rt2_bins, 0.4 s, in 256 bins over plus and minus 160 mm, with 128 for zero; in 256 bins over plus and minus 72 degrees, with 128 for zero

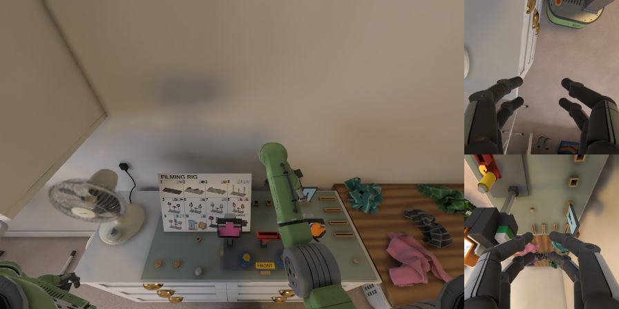R 511 -262 280, -3 -54 -84, 100 -2 -2, 23, tips 18 -20 147, 18 20 147, -18 20 147, -18 -20 147. L 196 550 138, 0 0 -100, -99 -16 0, 59, tips 18 38 146, 18 -37 147, -18 -37 147, -18 37 147. Base. Camera 115 2 887, 72 0 -70, 0 -100 0

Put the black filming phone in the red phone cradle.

0 193 83 111 158 128 128 207 128 128 128 128 128 128 128 128 128 128 128 128 128 128 128 128 128 128 137 128 128 128 128 128 128 128 128 128 128 128 128 128 128 128
